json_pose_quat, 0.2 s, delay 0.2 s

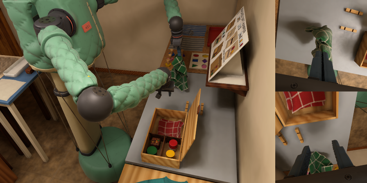R 598 -96 241, -3 37 -93, -100 -8 0, 45. L 638 207 333, 13 0 -99, 0 -100 0, 2. Base. Camera 800 -1072 1129, -27 71 -65, 96 28 -10
{"right": {"position": [0.598, -0.096, 0.241], "rotation": [0.129, -0.722, 0.666, 0.137], "gripper": 0.045}, "left": {"position": [0.638, 0.207, 0.333], "rotation": [0.001, 0.998, 0.002, 0.063], "gripper": 0.002}, "base": [0.000, 0.000, 0.000]}

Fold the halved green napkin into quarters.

{"right": {"rotation": [0.128, -0.722, 0.666, 0.136]}, "left": {"position": [0.606, 0.165, 0.419], "rotation": [0.000, 1.000, 0.002, 0.005], "gripper": 0.000}}
